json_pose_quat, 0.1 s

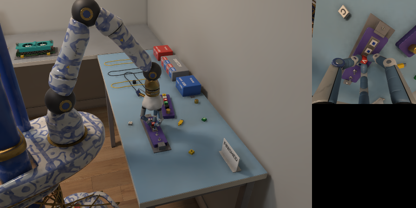R 389 -156 46, 2 -1 -100, 90 -43 2, 16, tips 0 -15 146, 14 9 146, -14 8 146. Base. Camera -258 -909 806, 55 63 -55, 76 -66 1
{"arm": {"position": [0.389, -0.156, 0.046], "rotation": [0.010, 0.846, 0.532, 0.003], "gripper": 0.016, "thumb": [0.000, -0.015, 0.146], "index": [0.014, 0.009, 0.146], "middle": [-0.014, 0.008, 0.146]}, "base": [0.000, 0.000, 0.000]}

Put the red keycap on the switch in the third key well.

{"arm": {"gripper": 0.001, "thumb": [0.000, -0.014, 0.146], "index": [0.012, 0.008, 0.146], "middle": [-0.012, 0.008, 0.146]}}
